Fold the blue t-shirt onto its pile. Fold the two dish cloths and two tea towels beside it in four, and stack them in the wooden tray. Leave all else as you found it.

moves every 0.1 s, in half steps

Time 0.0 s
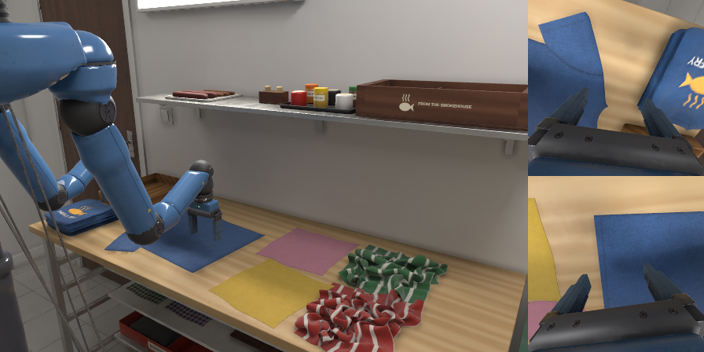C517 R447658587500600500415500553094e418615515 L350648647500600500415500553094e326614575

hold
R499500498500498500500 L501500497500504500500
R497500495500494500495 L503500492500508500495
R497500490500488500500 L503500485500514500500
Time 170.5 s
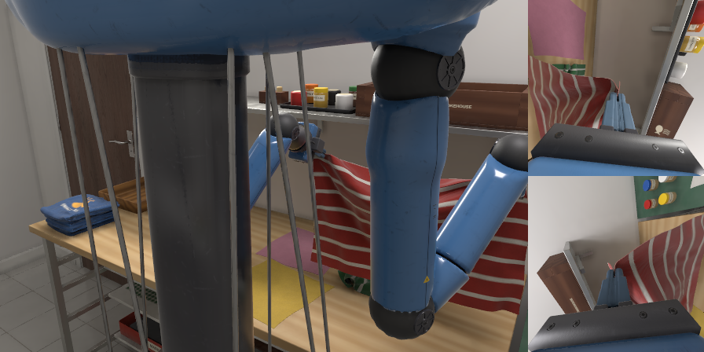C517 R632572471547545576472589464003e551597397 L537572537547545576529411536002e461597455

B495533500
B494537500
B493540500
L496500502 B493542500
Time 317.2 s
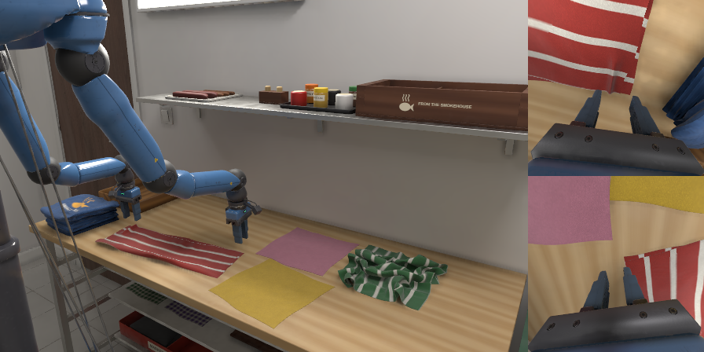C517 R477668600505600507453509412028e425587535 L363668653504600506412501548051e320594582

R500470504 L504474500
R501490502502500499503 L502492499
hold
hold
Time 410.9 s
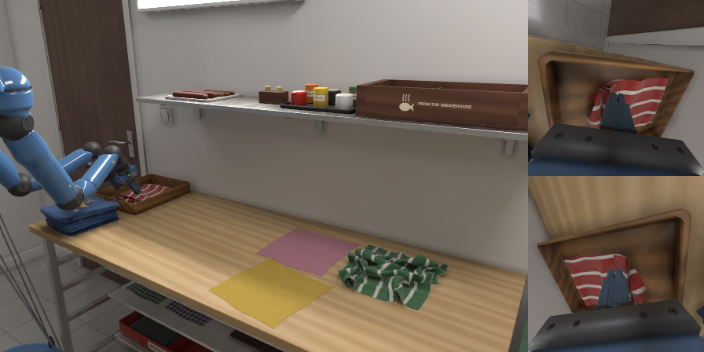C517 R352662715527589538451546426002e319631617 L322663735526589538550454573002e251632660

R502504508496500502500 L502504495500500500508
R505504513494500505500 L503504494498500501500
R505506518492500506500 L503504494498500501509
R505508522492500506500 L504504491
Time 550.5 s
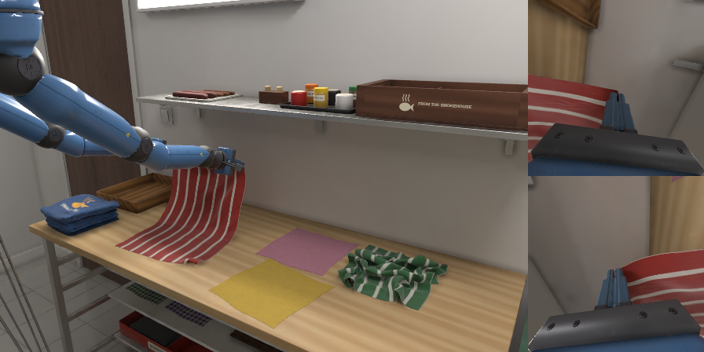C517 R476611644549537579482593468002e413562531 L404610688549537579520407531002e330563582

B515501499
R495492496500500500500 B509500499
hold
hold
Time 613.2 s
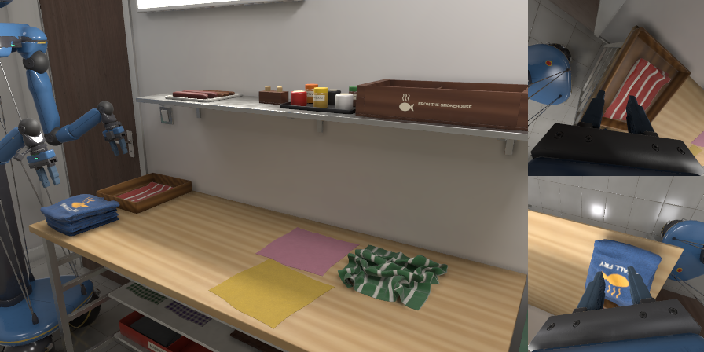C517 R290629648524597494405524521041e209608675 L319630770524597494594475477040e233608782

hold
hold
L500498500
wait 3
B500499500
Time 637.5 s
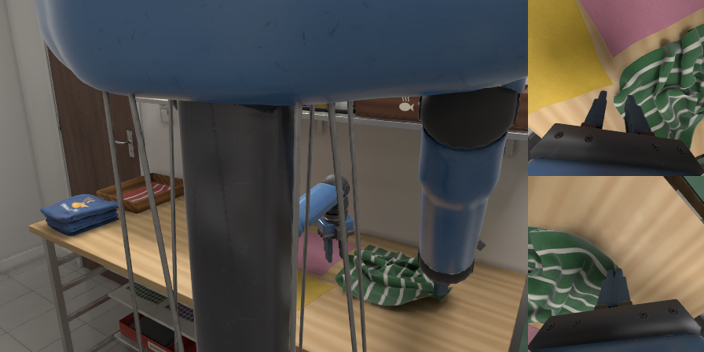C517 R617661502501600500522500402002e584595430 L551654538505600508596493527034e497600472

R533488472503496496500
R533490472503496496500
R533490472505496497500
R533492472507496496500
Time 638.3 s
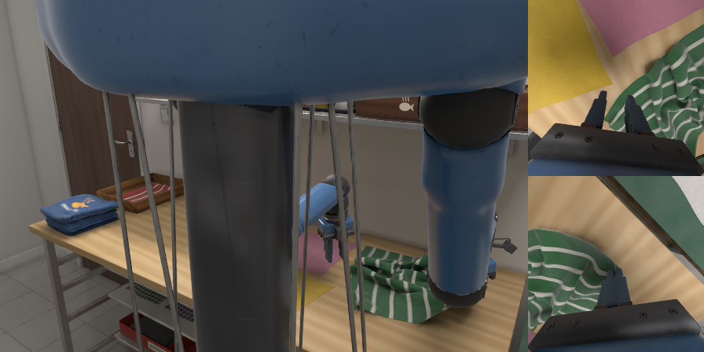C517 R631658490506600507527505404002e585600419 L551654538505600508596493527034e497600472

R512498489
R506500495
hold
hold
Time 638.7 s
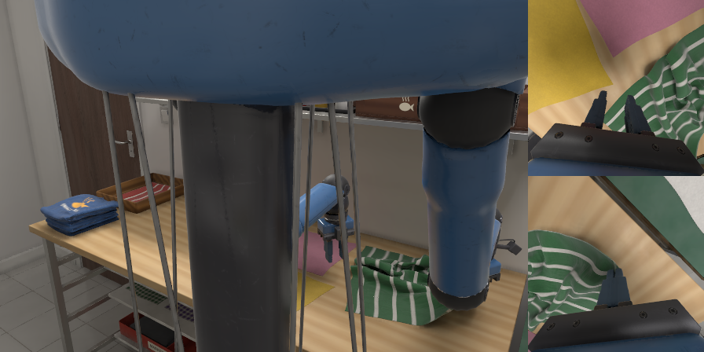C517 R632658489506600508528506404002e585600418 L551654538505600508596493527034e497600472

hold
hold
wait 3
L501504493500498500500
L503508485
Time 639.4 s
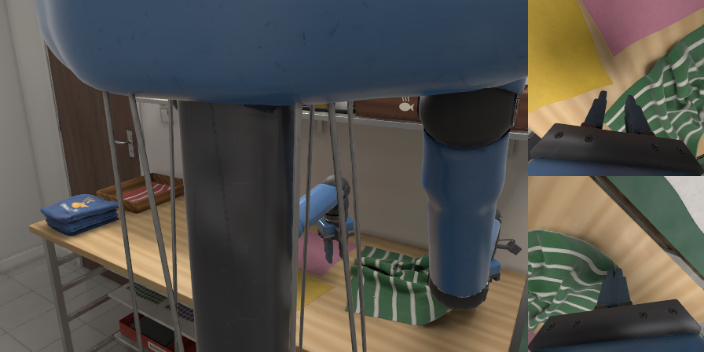C517 R632658489506600507528506404002e585600418 L552655537505600508596493528034e497600472

L508512476498496501500
L511516468496494502500
L512520458496492502500
L514522452496492502500
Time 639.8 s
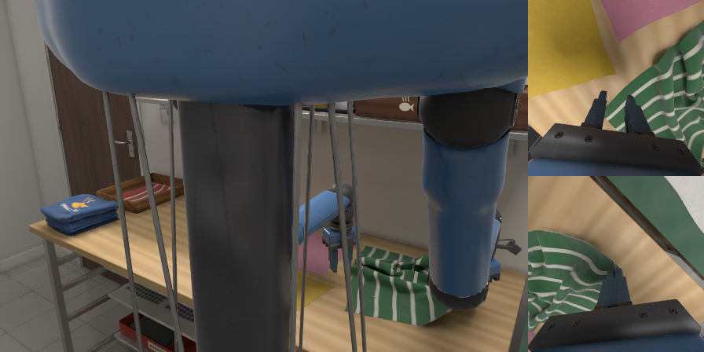C517 R632658489506600507528505404002e585600418 L554659529503600506594495533034e497602469

L513524451495492503500
L515526450495490503503
L515524450496490502500
L514524452496490500500
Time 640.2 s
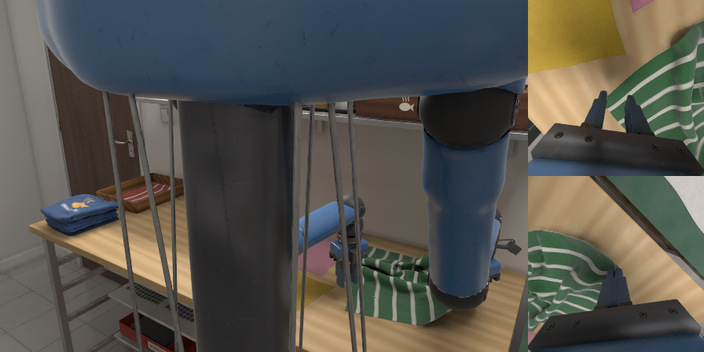C517 R632658489506600507528506404002e585600418 L557664518501600503592498540037e497603464

L512522458494492501500
L510518463496494502500
L509512473498496501500
L504508482498498501500
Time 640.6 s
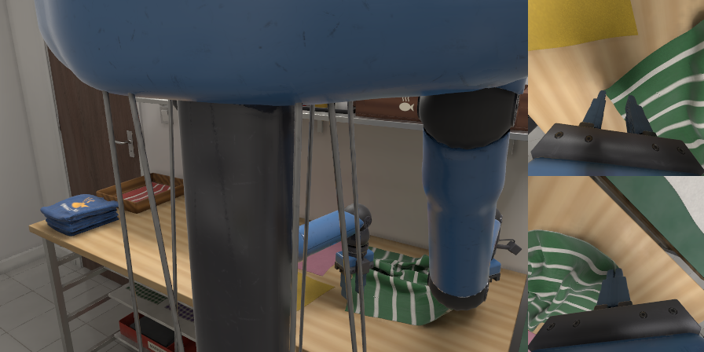C517 R632658489506600508528506404002e585600418 L560668511500600501590500544037e497603462

L503504492498498501500
hold
hold
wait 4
L502498499
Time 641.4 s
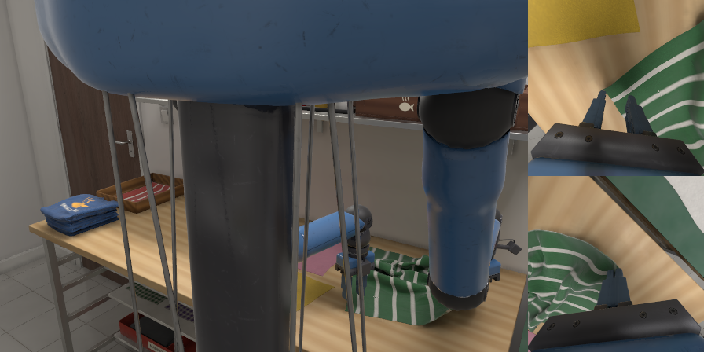C517 R632658489506600508528506404002e585600418 L560668510500600500590500544037e497603462

hold
hold
hold
L500504500
L500508500
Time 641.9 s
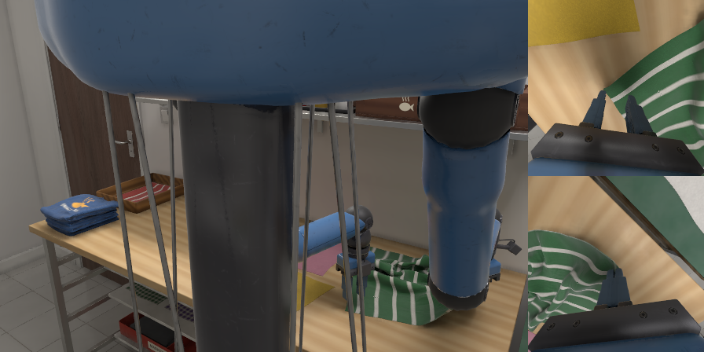C517 R632658489506600508528506404002e585600418 L560669510499600500590501544037e497603462

L500512500
L501516502
L501520502
L501520502
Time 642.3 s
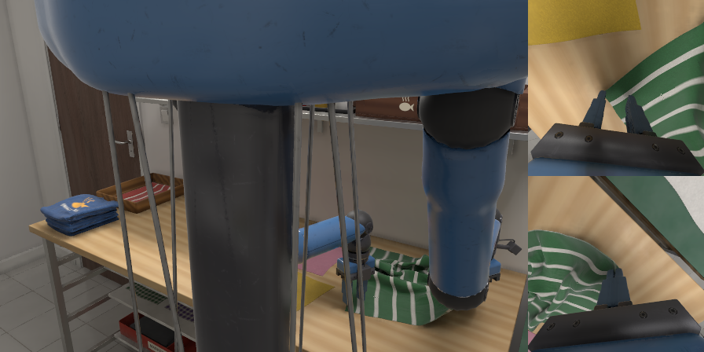C517 R632658489506600508528506404002e585600418 L560672511500600500590500544037e498603462

L500520500
L500518500
L499516498499500498500
L499514498
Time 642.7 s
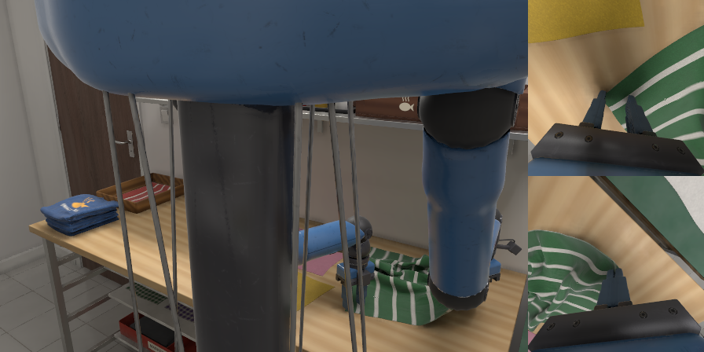C517 R632658489506600508528506404002e585600418 L560677511500600500590500544037e498603463

L498512501
L500506500
L500506500500500500497
L500508500500500500496
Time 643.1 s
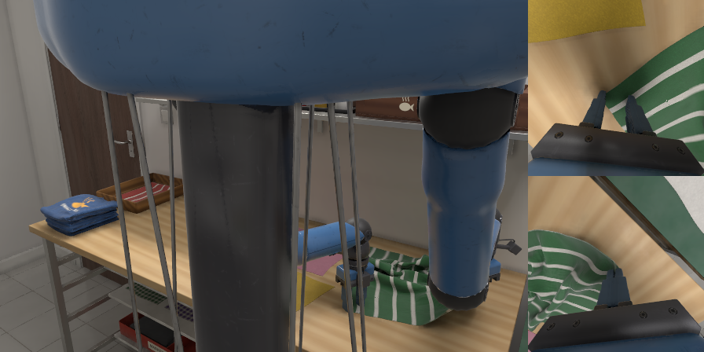C517 R632658489506600508528506404002e585600418 L560678511500600500590500544037e499602463

L499508498500500500509
L499508498500500500497
hold
hold
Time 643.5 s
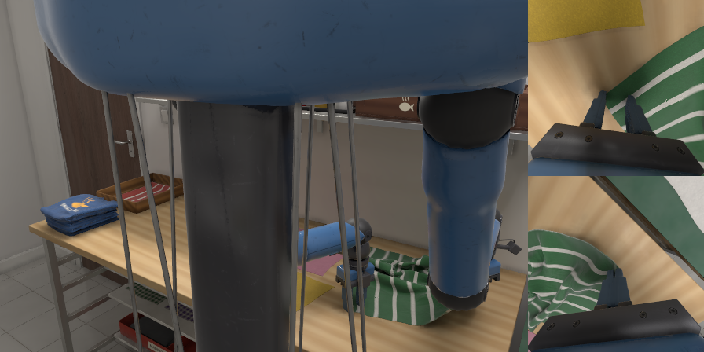C517 R632658489506600508528506404002e585600418 L561678511500600500590500544034e499602463

hold
hold
hold
L497508499500500500497
hold
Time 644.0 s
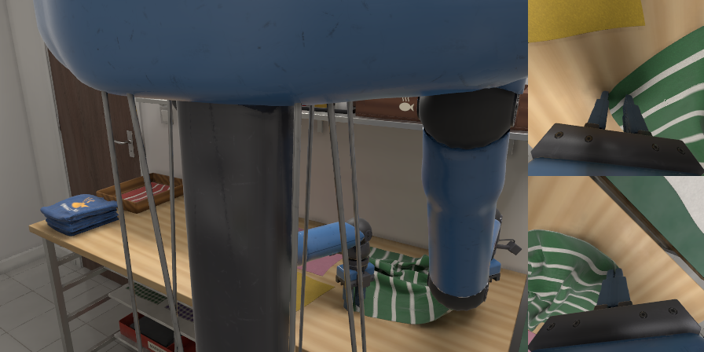C517 R632658489506600508528506404002e585600418 L561678511500600500590500544028e499603463

L497508499500500500496
hold
L499508498500500500495
hold
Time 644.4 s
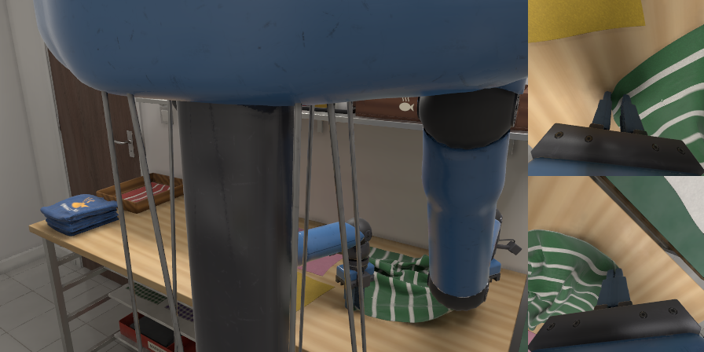C517 R632658489506600508528506404002e585600418 L561678511500600500590500544020e498603463

L499508498498500501496
hold
L497508499500500500495
hold
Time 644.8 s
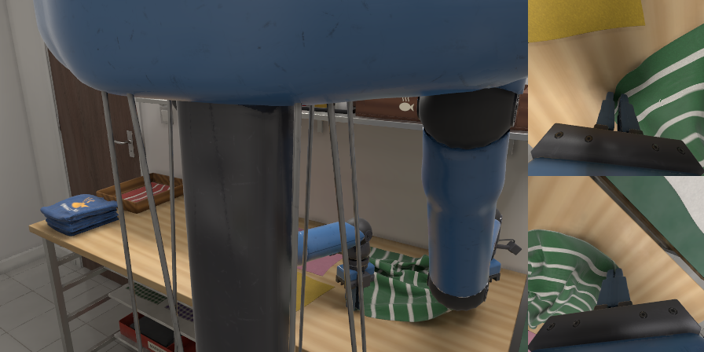C517 R632658489506600508528506404002e585600418 L561678511500600500590500544012e499602463

L497508499500500500496
hold
L497508499498500501495
hold
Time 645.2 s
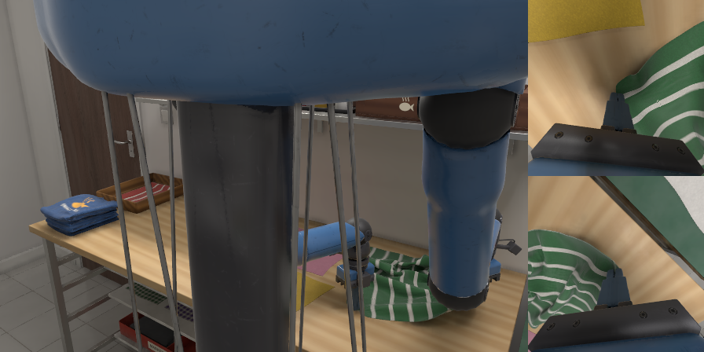C517 R632658489506600508528506404002e585600418 L561678511500600500590500544000e499602463

hold
hold
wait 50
L497500499
L497492499500500500520
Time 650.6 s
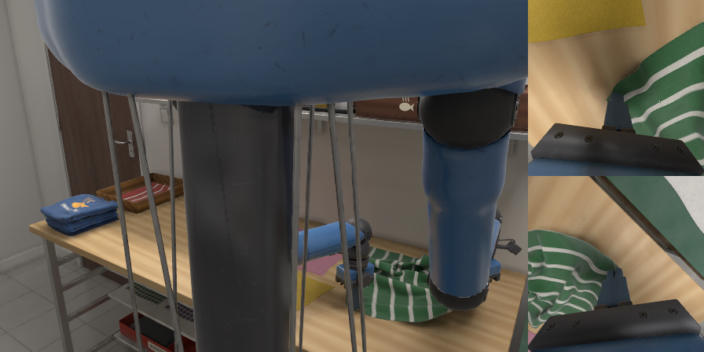C517 R632658489506600508528506404002e585600418 L560677511500600500590500544000e498603463

L503484501
L506478504500500500540
L509478504500500500540
L512480505500500500540
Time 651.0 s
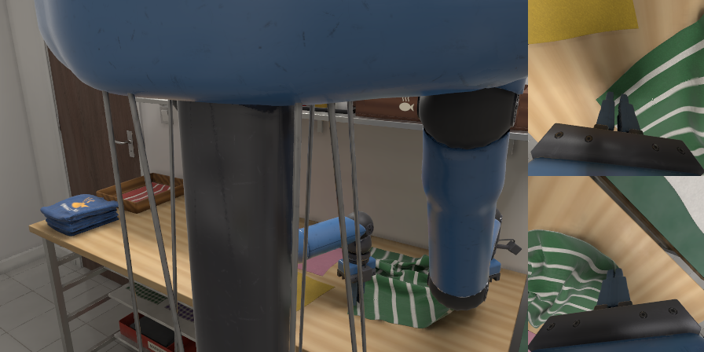C517 R632658489506600508528506404002e585600418 L562673512500600500590500544019e499602463

L512486505500500500536
L509492504
L505498502
hold
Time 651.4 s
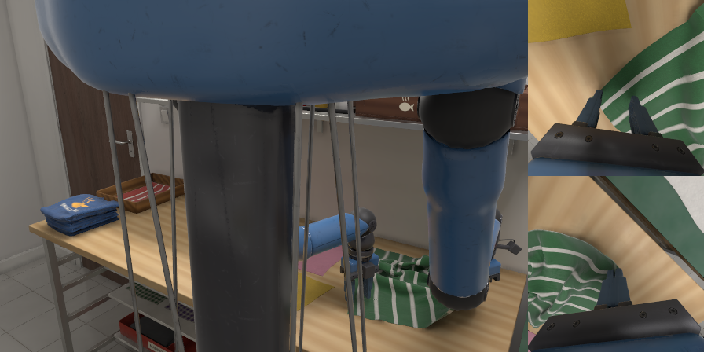C517 R632658489506600507528506404002e585600418 L564672512500600500590500544048e500602464

hold
hold
L498502496
L498504492
L499508489500498500500
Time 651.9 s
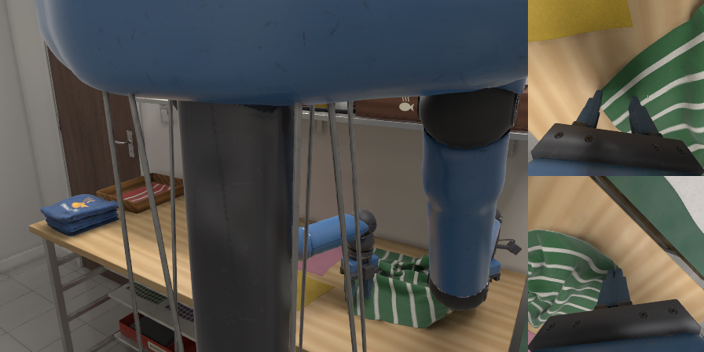C517 R632658489506600508528506404002e585600418 L563672512500600500590500544048e500602464

L498510487500496500500
L498512487501496502500
L499514489
L499514494500498500500
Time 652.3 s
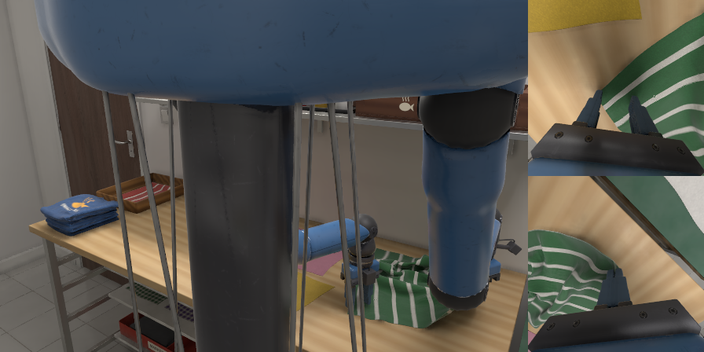C517 R632658489506600508528506404002e585600418 L563675509500600500589500546048e500602463

L499514498
L500514500
L500510500
L500508500
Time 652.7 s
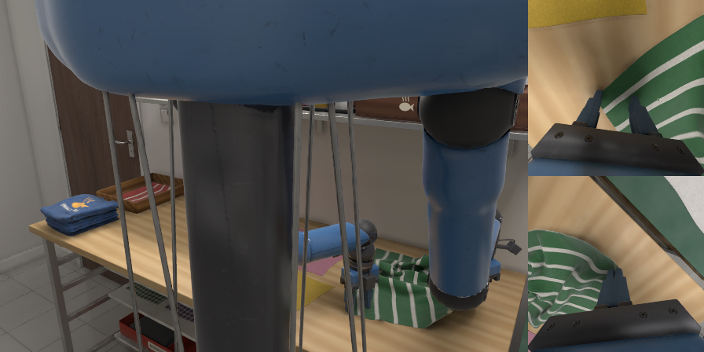C517 R632658489506600508528506404002e585600418 L563678509500600500588500547048e500602463

hold
L499508498
hold
L500508500500500500495
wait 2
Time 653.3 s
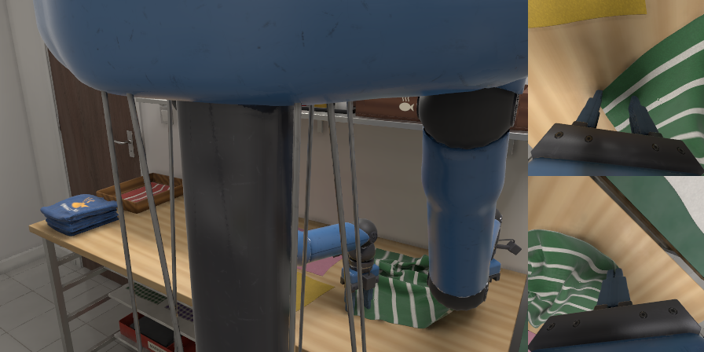C517 R632658489506600508528506404002e585600418 L563678509500600500588500547048e500602463

hold
L499508498500500500496
hold
L497508499500500500496
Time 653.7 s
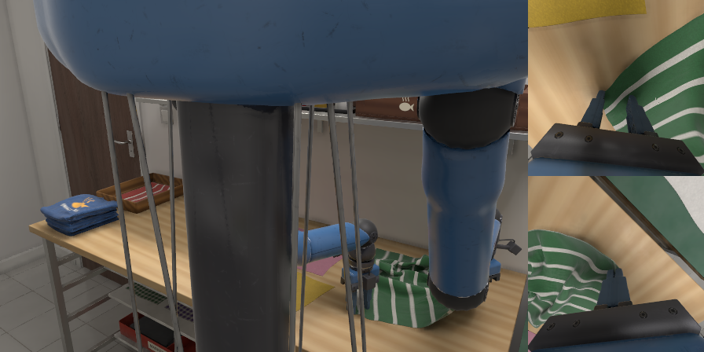C517 R632658489506600508528506404002e585600418 L563678509500600500588500547040e500602463

hold
L499508498500500500495
hold
L497508499500500500496
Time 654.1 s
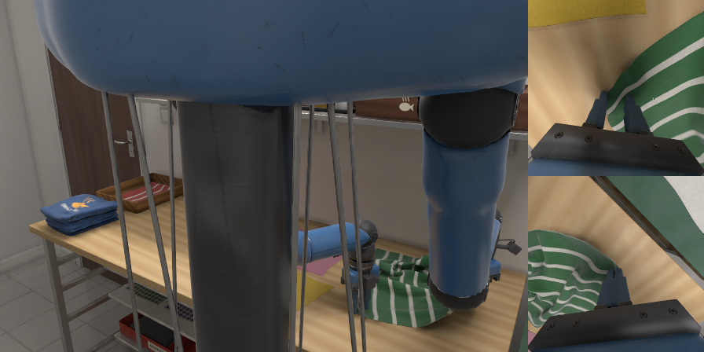C517 R632658489506600508528506404002e585600418 L563678509500600500588500547031e500602463

hold
hold
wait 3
L497498499500498500500
L497488499500496500503
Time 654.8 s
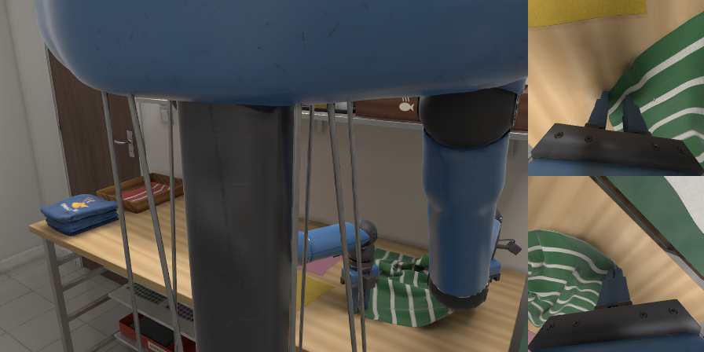C517 R632658489506600508528506404002e585601418 L563678509499600500588500548027e500602463

L501484502500488500500
L500486500500480500504
L500486500500472500500
L497488499500468500500
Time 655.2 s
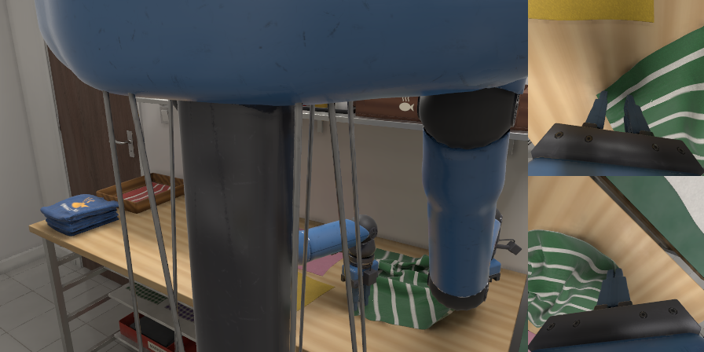C517 R632658489506600508528506404002e585600418 L563674509500600500580500560031e499602462

L496490500500468500500
L496490500500466500504
L496492500500466500500
L494494501500466500500
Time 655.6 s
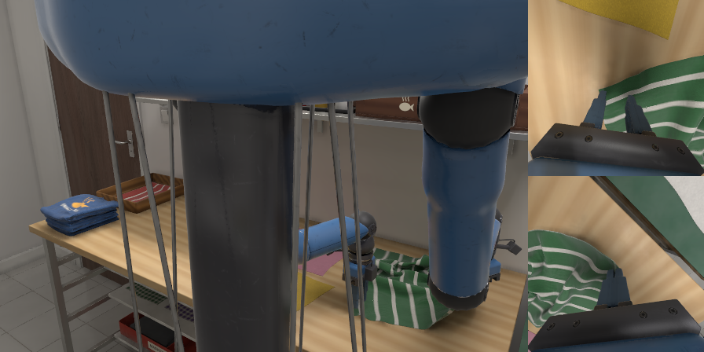C517 R632658489506600508528506404002e585600418 L562672509500600500564500576035e498603462

L494496501500466500500
L494496501500468500505
L492496502500468500500
L492498502500468500500
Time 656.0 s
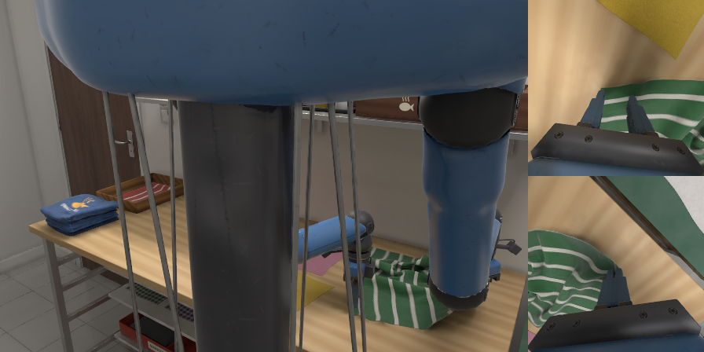C517 R632658489506600508528506404002e585600418 L561671509500600500540500592040e497603462

L494498501500472500500
L493498499500476500500
L494500501500482500500
L496500500500488500500
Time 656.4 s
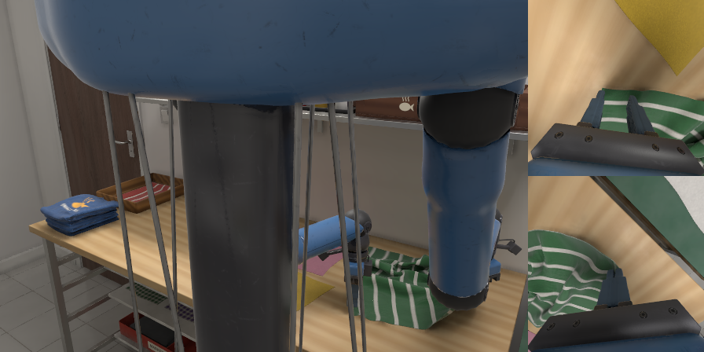C517 R632658489506600508528506404002e585600418 L559671509500600500523500597040e496604461

hold
hold
hold
L500502500
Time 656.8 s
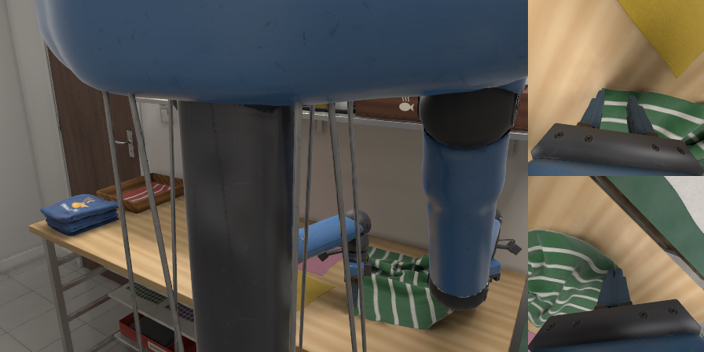C517 R632658489506600508528506404002e585600418 L559671509500600500520500598040e496604461

L503506501500498500503
L505508502
L504510500500498500500
L504512500500496500500
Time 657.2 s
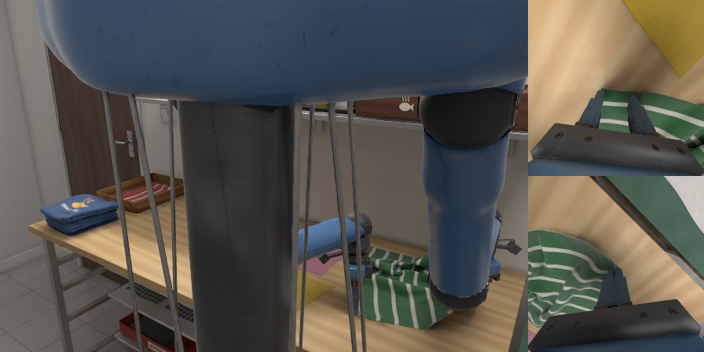C517 R632658489506600508528506404002e585600418 L560673510500600500518500598043e497603462

L504514500
L503516501
L500516500
L500512500
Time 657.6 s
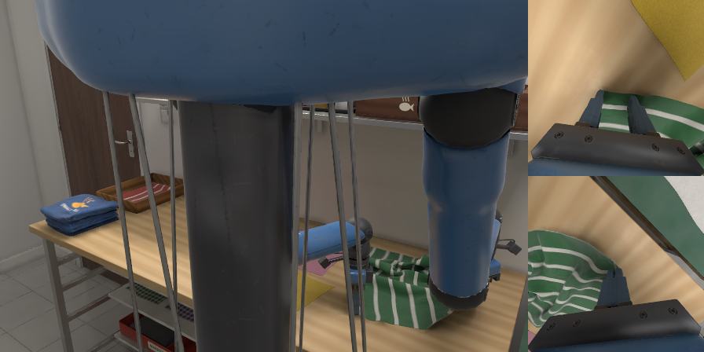C517 R632658489506600508528506404002e585600418 L560677510500600500517500599043e498603462

L500510500
L500508500
L500506500500498500500
hold
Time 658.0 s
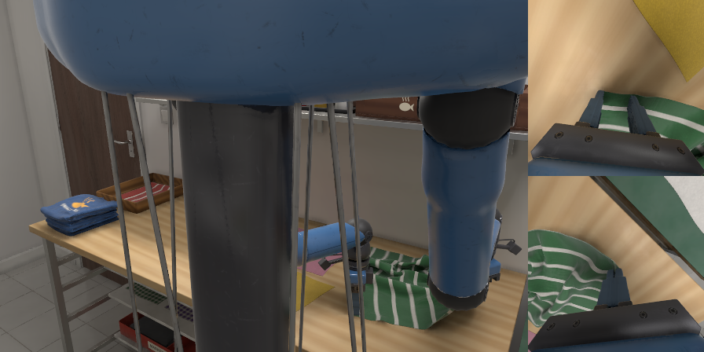C517 R632658489506600508528506404002e585600418 L560678510500600500516500599043e498603463

hold
L497508499500500500495
hold
hold
